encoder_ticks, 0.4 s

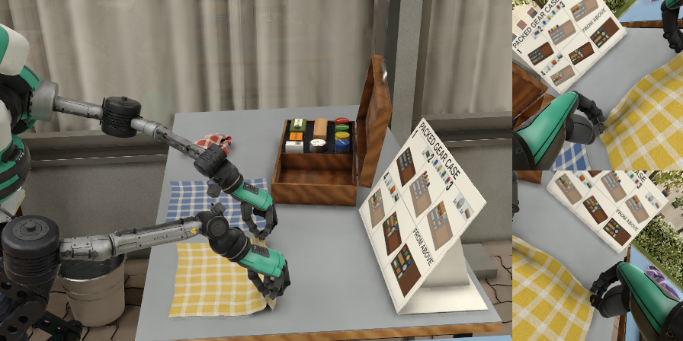R joints 81 46 -80 72 62 -47 29, 684 -274 859, 5 1 -100, 100 7 5, 0, tips 16 39 123, 23 53 125, 6 52 124, -10 43 56, -22 42 51. L joints 82 4 -81 54 44 -60 51, 675 -46 859, 3 0 -100, -99 12 -3, 0, tips 15 -43 123, 24 -55 124, 6 -55 124, -10 -43 56, -22 -42 51. Torso joints 234. Base. Camera 621 -1340 1702, 4 89 -46, 100 -5 -3
2965,2573,1136,2865,2748,1511,2381,0,16,39,123,23,53,125,6,52,124,-10,43,56,-22,42,51,2984,2093,1124,2663,2546,1367,2630,0,15,-43,123,24,-55,124,6,-55,124,-10,-43,56,-22,-42,51,234,0,0,2048

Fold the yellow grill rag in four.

2966,2664,1155,3005,2723,1514,2412,0,17,50,119,22,47,123,6,48,122,-10,44,56,-21,42,51,2992,2176,1126,2845,2492,1318,2707,0,16,-54,119,22,-50,123,6,-50,122,-10,-43,56,-22,-42,51,234,0,0,2048
